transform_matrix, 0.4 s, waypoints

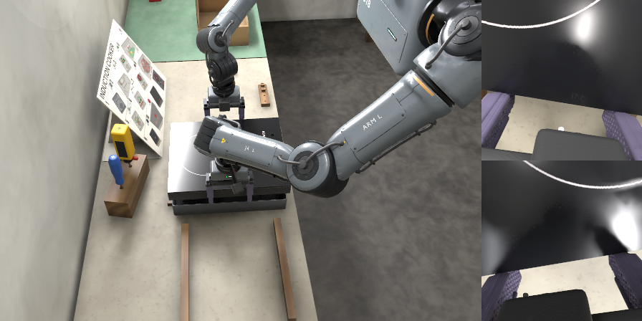R 376 -299 889, 0 -1 -100, 99 -12 0, 94. L 413 5 887, 0 2 -100, -99 12 1, 94. Base. Camera 536 810 1900, -13 -67 -73, -98 19 0
right matrix: 0.120 0.993 -0.002 0.376 0.993 -0.120 -0.013 -0.299 -0.014 -0.001 -1.000 0.889; gripper: 0.094
left matrix: -0.120 -0.993 -0.003 0.413 -0.993 0.120 0.022 0.005 -0.022 0.006 -1.000 0.887; gripper: 0.094
base: 0.000 0.000 0.000

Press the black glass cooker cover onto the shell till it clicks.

right matrix: 0.122 0.993 -0.001 0.377 0.993 -0.122 0.000 -0.294 0.000 -0.001 -1.000 0.867
left matrix: -0.104 -0.995 -0.003 0.411 -0.995 0.104 0.007 -0.013 -0.006 0.003 -1.000 0.866
